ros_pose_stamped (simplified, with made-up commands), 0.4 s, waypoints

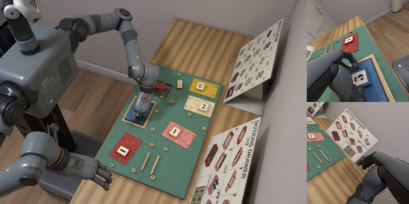R 439 -302 305, -1 0 -100, 97 25 0, 96, tips 17 -13 122, 29 106 123, 6 107 125, -18 107 121. L 401 134 29, -13 2 -99, -19 98 5, 26, tips 17 -17 108, 26 -74 108, 6 -45 63, -14 -43 57. Base. Camera 760 -568 1205, -22 55 -81, 93 38 0
right_pose: {position: {x: 0.4393, y: -0.3017, z: 0.3048}, orientation: {x: -0.611, y: -0.792, z: 0.000, w: 0.004}}
right_gripper: {position: 0.0960}
right_thumb: {thumb_x: 0.0169, thumb_y: -0.0127, thumb_z: 0.1219}
right_index: {index_x: 0.0291, index_y: 0.1060, index_z: 0.1235}
right_middle: {middle_x: 0.0056, middle_y: 0.1070, middle_z: 0.1246}
right_ring: {ring_x: -0.0180, ring_y: 0.1068, ring_z: 0.1211}
left_pose: {position: {x: 0.4015, y: 0.1344, z: 0.0292}, orientation: {x: 0.095, y: -0.993, z: -0.018, w: 0.063}}
left_gripper: {position: 0.0264}
left_thumb: {thumb_x: 0.0168, thumb_y: -0.0167, thumb_z: 0.1082}
left_index: {index_x: 0.0265, index_y: -0.0741, index_z: 0.1079}
left_middle: {middle_x: 0.0056, middle_y: -0.0450, middle_z: 0.0630}
left_ring: {ring_x: -0.0136, ring_y: -0.0430, ring_z: 0.0565}
base: {forward: 0.0000, left: 0.0000, turn_left: 0.000}

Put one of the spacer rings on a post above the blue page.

right_pose: {position: {x: 0.4393, y: -0.3015, z: 0.3048}, orientation: {x: -0.611, y: -0.792, z: 0.000, w: 0.004}}
right_thumb: {thumb_x: 0.0168, thumb_y: -0.0127, thumb_z: 0.1219}
left_pose: {position: {x: 0.4115, y: 0.1395, z: 0.0839}, orientation: {x: 0.096, y: -0.994, z: -0.016, w: 0.052}}
left_gripper: {position: 0.0167}
left_thumb: {thumb_x: 0.0178, thumb_y: -0.0227, thumb_z: 0.1072}
left_index: {index_x: 0.0263, index_y: -0.0670, index_z: 0.1087}
left_middle: {middle_x: 0.0056, middle_y: -0.0440, middle_z: 0.0750}
left_ring: {ring_x: -0.0136, ring_y: -0.0400, ring_z: 0.0665}
